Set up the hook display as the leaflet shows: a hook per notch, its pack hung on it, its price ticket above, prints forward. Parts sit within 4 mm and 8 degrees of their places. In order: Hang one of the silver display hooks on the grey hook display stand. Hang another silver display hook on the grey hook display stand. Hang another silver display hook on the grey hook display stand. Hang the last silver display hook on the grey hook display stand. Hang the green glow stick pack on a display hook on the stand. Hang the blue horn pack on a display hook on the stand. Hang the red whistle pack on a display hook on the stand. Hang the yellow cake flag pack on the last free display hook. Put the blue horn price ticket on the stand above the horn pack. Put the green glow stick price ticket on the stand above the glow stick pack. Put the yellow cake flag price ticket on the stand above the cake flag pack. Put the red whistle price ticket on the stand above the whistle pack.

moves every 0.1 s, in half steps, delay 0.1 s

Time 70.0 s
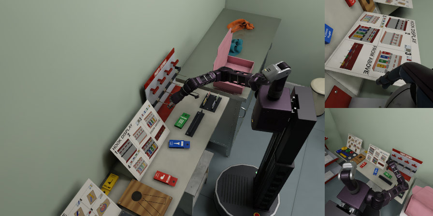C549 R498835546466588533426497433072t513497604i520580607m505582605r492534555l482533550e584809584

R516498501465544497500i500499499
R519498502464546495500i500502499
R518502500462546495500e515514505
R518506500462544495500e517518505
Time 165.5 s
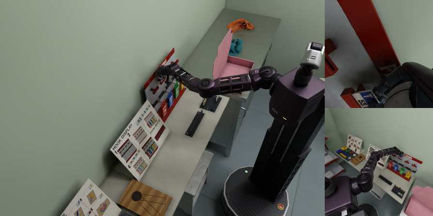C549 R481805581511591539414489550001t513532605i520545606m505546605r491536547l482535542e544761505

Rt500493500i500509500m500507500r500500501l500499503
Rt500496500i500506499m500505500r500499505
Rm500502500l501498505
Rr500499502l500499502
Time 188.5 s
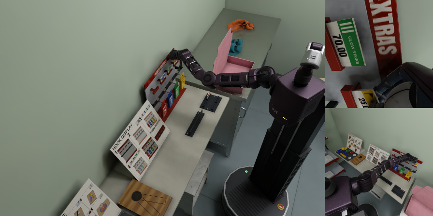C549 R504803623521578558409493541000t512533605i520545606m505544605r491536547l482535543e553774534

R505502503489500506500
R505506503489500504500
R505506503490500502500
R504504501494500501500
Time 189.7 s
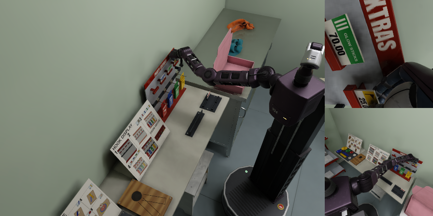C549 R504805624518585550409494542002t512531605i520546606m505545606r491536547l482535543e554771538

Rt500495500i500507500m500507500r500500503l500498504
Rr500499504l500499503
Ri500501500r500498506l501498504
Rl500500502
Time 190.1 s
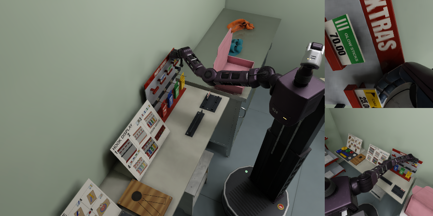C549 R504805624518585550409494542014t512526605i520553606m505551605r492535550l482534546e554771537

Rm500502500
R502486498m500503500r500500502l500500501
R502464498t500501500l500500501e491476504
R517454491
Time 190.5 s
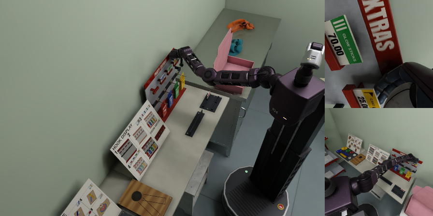C549 R504803624518585550409494542014t512525605i520553606m505551605r492534555l482534548e554771537

R544462477l500500501
R572484462
R590504452498500498500m500499500l501500501
R595530453496500499500t500498500i500501500m501500500
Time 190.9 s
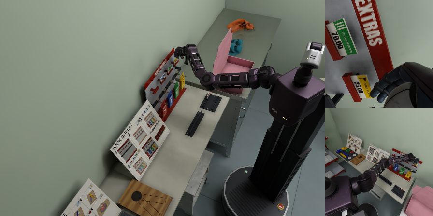C549 R514798619517585550409493542014t513526605i520553606m505554605r492534555l481533549e551772529

R588556462494502501500m501500500l501499501
R579576475494502501500m500501500
R570590480492502502500e521546480
R566594481493502503500e522544486
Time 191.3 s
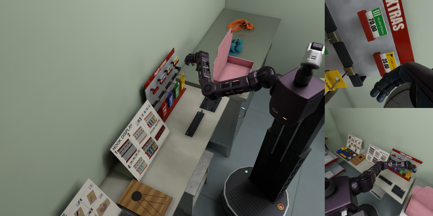C549 R531810612516587547410494542017t512525605i520553606m506554605r492534555l482533550e552782519

R564592482493502503500
R566592481493502503500
R564592482493502503500
R564592482493502503500
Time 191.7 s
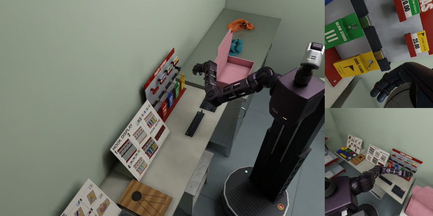C549 R544830609514589542410493544017t512524605i520554606m505555605r492534555l482533550e558792516

R564592482493502503500e538544499
R564592482493502503500e541540500
R560590482493502503500e545540501
R552586486e545538503
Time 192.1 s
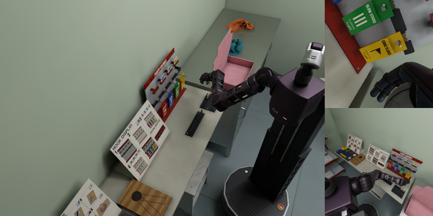C549 R557849605512592537411493545017t512524605i520554606m505555605r492534555l482533550e567802515

R539580488496500501500e544536504
R523570493e548536505
R509560496e550534505
R503552495e548528505
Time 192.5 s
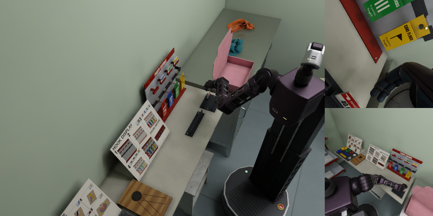C549 R564866604511593535411494545017t512524605i520554606m505555605r492534555l482533550e576810515

R501542496500500502500e538520507
R502526498
hold
R500502498500500500500
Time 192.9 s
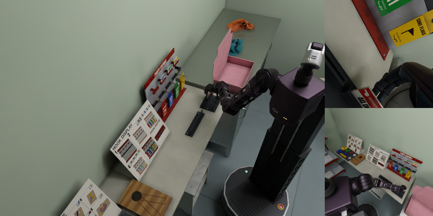C549 R564873604511593535411493546017t512524605i520554606m505555605r492534555l482533550e584814516

hold
R500498498
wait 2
R500498498
R498498498
hold
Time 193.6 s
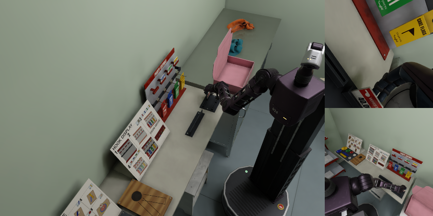C549 R564873604511593535411493546017t512524605i520554606m505555605r492534555l482533550e584814516

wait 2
R499498496
R499498494500500502500t500507500i500494500m500495500
R499500494
Rt500507500i500493500m500495500
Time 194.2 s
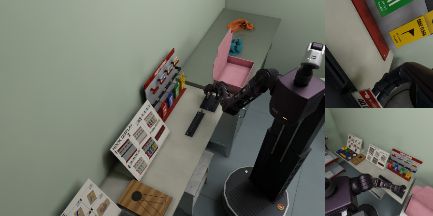C549 R564873603510593535411493546015t512526605i520553606m505554605r492534555l482533550e584814516

Rt500506500i500493500m500495500
Rt500506499i500494499m500495500
Rm500495500
Rt500503499
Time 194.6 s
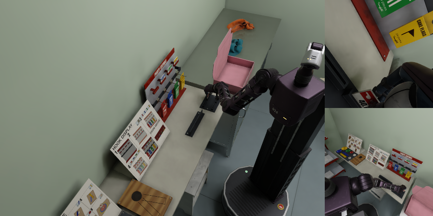C549 R563874603510593535411492546001t512533605i520545606m505547605r492534555l482533550e584814516

Rt501508498i499495499m500498499l500500499
Rt501513496i498493498m500497498r500500497l500500498
hold
R500496498m499496497l501500498
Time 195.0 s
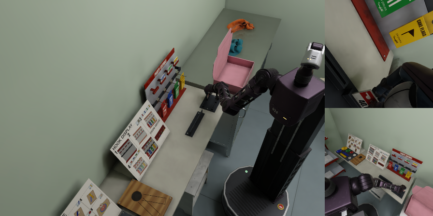C549 R563873603510593535411492546000t512534605i521545606m506546606r492534555l482533549e584814516

R500480498t501511496r500500498l501500498
R500462498r500500498
R499444496
R495432493r500500498l500500498
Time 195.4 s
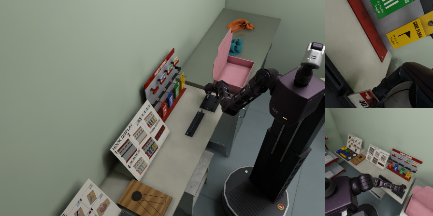C549 R563870603510593535411492546000t512534605i521544606m505546605r492534552l483533547e583814515

R473424479502500500500e458478473
R454424464e445468460
R438428453504500499500t502511496r500500498l500501498e441462450
R430432446e445458446
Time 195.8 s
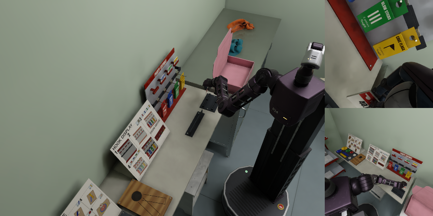C549 R558855599510593536411492545000t512534605i521544606m505546605r492534550l482533545e575810509

R428436443504500499500e448454443
R426436443
R426436443504500497500i498493497r500501499l500501499
R426436443
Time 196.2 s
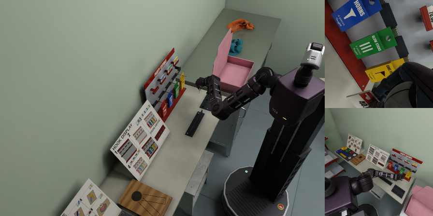C549 R543841588511592538411491545000t512534605i521544606m505546605r492534548l482534544e564801497

R428436443504500499500e463434446
R428436445504500499500
R426436445r499501499
R426438443504500499500
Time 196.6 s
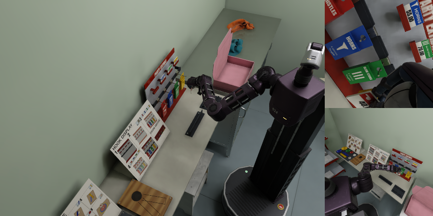C549 R528828577512591540411492545000t512534605i520544606m505546605r492535547l482535543e557787485

R428436443504500499500
R428436443504500497500
R428436445
R428434445504500499500e487424474
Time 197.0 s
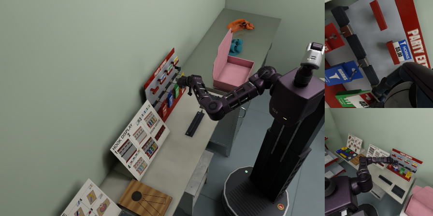C549 R512815565513590542411492545000t512534605i520544606m505546605r491536547l482535543e553773476

R428436445504500499500
R427438447504500499500
R423442458
R417452473502500500500
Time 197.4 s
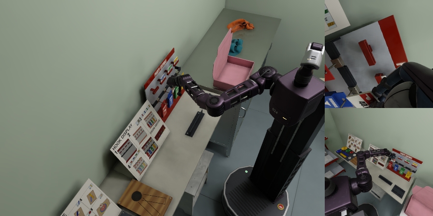C549 R496802554514589544411491545000t512534605i520544606m505546605r491536547l482535543e551759472

R416470498502500500500
R418488520
R426500531
R441510532
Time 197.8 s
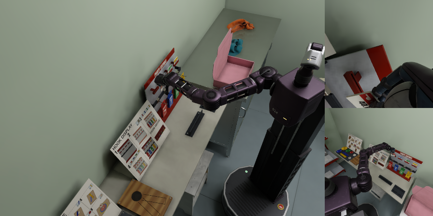C549 R478795552515588546411492545000t512534605i520544606m505546605r491536547l482535543e546757482

R465520521
R487526509
R500520500
hold
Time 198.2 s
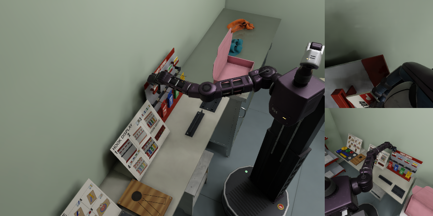C549 R469799557515588546411492545000t512534605i520544606m505546605r491536547l482535543e544760496

hold
hold
hold
Rt503511496r500501500
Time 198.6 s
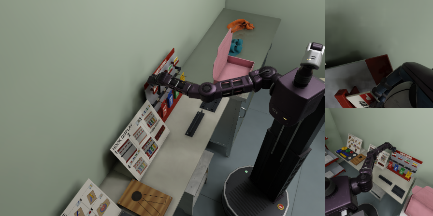C549 R469800557514588545411491545000t512534605i520544606m505546605r491536547l482535543e544760497

R506498501
R508498500
hold
hold
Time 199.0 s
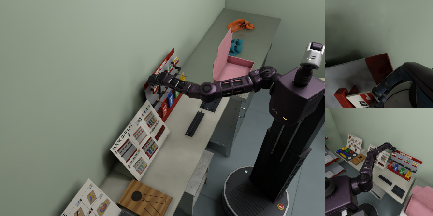C549 R469800557514588545411491545000t512534605i520544606m505546605r491536547l482535543e544760496

hold
R504498499500506502500
R502498500501520504500
R502500500501524506500
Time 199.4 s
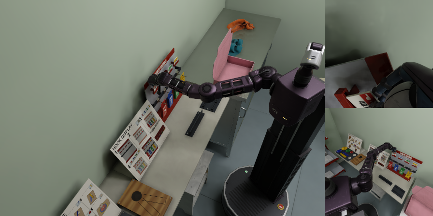C549 R470800557515588545413491548000t512534605i520544606m505546605r491536547l482535543e544761496

R502502502
R504504499500504502500
R504506499
R504506497
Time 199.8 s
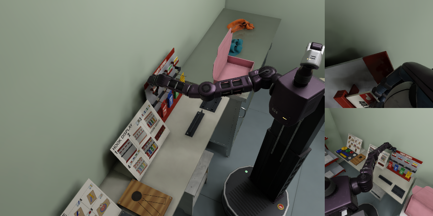C549 R469801557517588544418488556000t512534605i520544606m505546605r491536547l482535543e544762499

R504504499
R504502497
R503498495
R503498495496500503500
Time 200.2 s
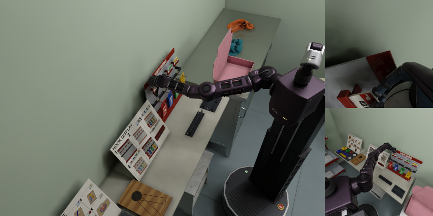C549 R469803557517588544418488556000t512534605i520544606m505546605r491536547l482535543e544763500

R504500497493500505500
R506502501491500506500
R507504505489500504500
R505504505489500504500
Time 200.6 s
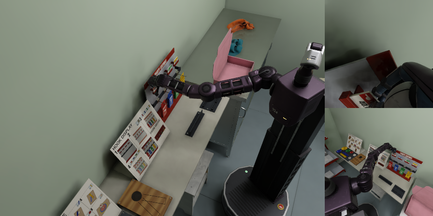C549 R469803557515591540418489556000t512534605i520544606m505546605r491536547l482535543e544762499

R505504505490500502500
R505504503492500502500
hold
hold
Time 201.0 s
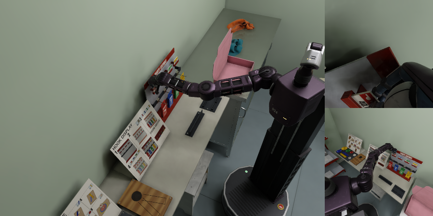C549 R469805558513593533418491557000t512534605i520544606m505546605r491536547l482535543e544761501

hold
Rt502506498i499496499m500498499
Rt500501500i500499500m500499500
Rt500498500i500502500m500502500
Rt500496500i500504500m500504500
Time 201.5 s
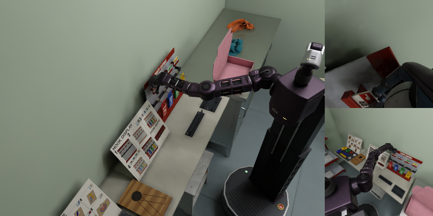C549 R469805558513593533418491557000t512533605i521544606m505547605r491536547l482535543e544761501

Rt500493499i500509500m500508500r500500501l500500501
Ri500509500m500506500r500499504l500499503
Ri499505499m500503500r500497504l501498505
Rt501499500m500503501r500499504
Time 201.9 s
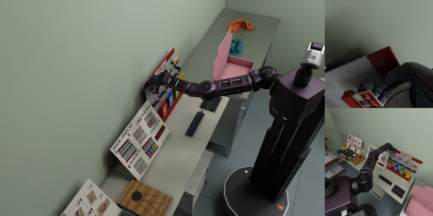C549 R470805558513593533418491557012t512527604i521552606m505551605r491536548l482534544e544761501

R502488502r500501503l500500503
R502468502m501503501r500500503l500500502
R513456493r500500502e497472474
R533460481m501504501l500500501e503474440
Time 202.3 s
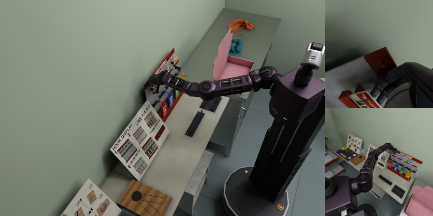C549 R470802558513593533418491557014t513526604i520553605m505551605r491535553l482533548e544760500

R559474468m500501500r500500501l500500501e513484410
R581488456m500499500e523492396
R596496451t500489500i500511500m499510499e532490392
R600498450t500477500i500521500m500519500r500499501e536486401
